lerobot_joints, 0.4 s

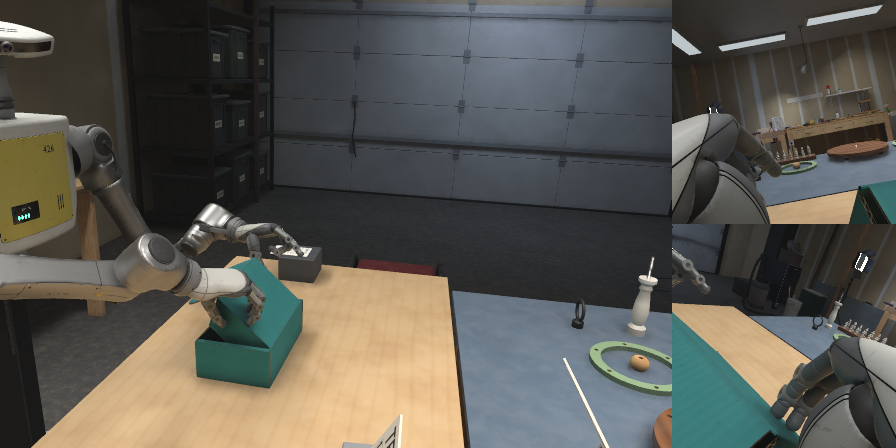R joints 67 64 -85 116 34 -22 73, 642 -102 140, 5 39 -92, 82 50 26, 41, tips 13 20 134, 25 77 136, 6 76 136, -11 71 132. L joints 12 19 -23 122 -11 -50 57, 650 154 152, 62 -39 -68, -78 -21 -60, 54, tips 11 -6 134, 17 -105 136, 7 -47 80, -11 -43 71. Torso joints 701. Base. Camera 996 -939 601, -18 94 -29, 98 20 4
{"right_j1.pos": 66.6, "right_j2.pos": 64.4, "right_j3.pos": -85.0, "right_j4.pos": 116.1, "right_j5.pos": 33.6, "right_j6.pos": -22.4, "right_j7.pos": 73.2, "right_grip.pos": 40, "right_thumb_x.pos": 13.4, "right_thumb_y.pos": 19.5, "right_thumb_z.pos": 134.5, "right_index_x.pos": 25.1, "right_index_y.pos": 77.4, "right_index_z.pos": 135.8, "right_middle_x.pos": 6.4, "right_middle_y.pos": 76.3, "right_middle_z.pos": 135.6, "right_ring_x.pos": -11.5, "right_ring_y.pos": 70.7, "right_ring_z.pos": 131.5, "left_j1.pos": 11.8, "left_j2.pos": 18.7, "left_j3.pos": -23.1, "left_j4.pos": 121.5, "left_j5.pos": -10.6, "left_j6.pos": -50.0, "left_j7.pos": 56.9, "left_grip.pos": 52, "left_thumb_x.pos": 11.2, "left_thumb_y.pos": -6.1, "left_thumb_z.pos": 134.5, "left_index_x.pos": 16.5, "left_index_y.pos": -104.7, "left_index_z.pos": 135.5, "left_middle_x.pos": 7.1, "left_middle_y.pos": -47.3, "left_middle_z.pos": 80.0, "left_ring_x.pos": -10.9, "left_ring_y.pos": -43.5, "left_ring_z.pos": 71.4, "t1.pos": 701.4, "forward.pos": 0.0, "left.pos": 0.0, "turn_left.pos": 0.0}

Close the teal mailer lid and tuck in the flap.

{"right_j1.pos": 66.5, "right_j2.pos": 64.3, "right_j3.pos": -85.0, "right_j4.pos": 116.1, "right_j5.pos": 33.4, "right_j6.pos": -22.6, "right_j7.pos": 73.3, "right_grip.pos": 36, "right_thumb_x.pos": 12.8, "right_thumb_y.pos": 22.4, "right_thumb_z.pos": 134.1, "right_index_x.pos": 24.8, "right_index_y.pos": 74.0, "right_index_z.pos": 135.3, "right_middle_x.pos": 6.4, "right_middle_y.pos": 75.9, "right_middle_z.pos": 135.6, "right_ring_x.pos": -11.5, "right_ring_y.pos": 70.9, "right_ring_z.pos": 131.5, "left_j1.pos": 21.5, "left_j2.pos": 22.5, "left_j3.pos": -25.4, "left_j4.pos": 129.2, "left_j5.pos": 0.9, "left_j6.pos": -76.4, "left_j7.pos": 55.9, "left_grip.pos": 42, "left_thumb_x.pos": 12.2, "left_thumb_y.pos": -9.9, "left_thumb_z.pos": 134.1, "left_index_x.pos": 16.2, "left_index_y.pos": -93.1, "left_index_z.pos": 135.4, "left_middle_x.pos": 6.2, "left_middle_y.pos": -46.8, "left_middle_z.pos": 80.4, "left_ring_x.pos": -10.9, "left_ring_y.pos": -43.2, "left_ring_z.pos": 71.2, "t1.pos": 701.6, "forward.pos": -0.1, "left.pos": 0.1, "turn_left.pos": 0.0}
